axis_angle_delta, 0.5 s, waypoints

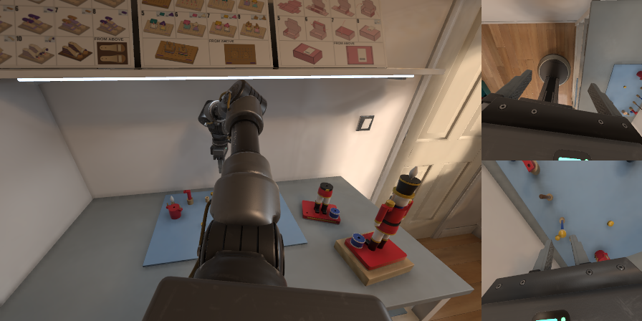R 212 -833 197, -1 0 -100, 2 100 0, 33. L 457 -24 503, 0 0 -100, 0 -100 0, 110. Base. Head -85 28. Camera 59 -91 636, 8 -88 -47, -100 -9 0

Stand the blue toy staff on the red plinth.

right position: -0.1 0.1 -4.4; rotation: -0.38 -0.79 0.47 0.7
left position: -0.1 0.0 0.0
base: 0.0 0.0 0.0
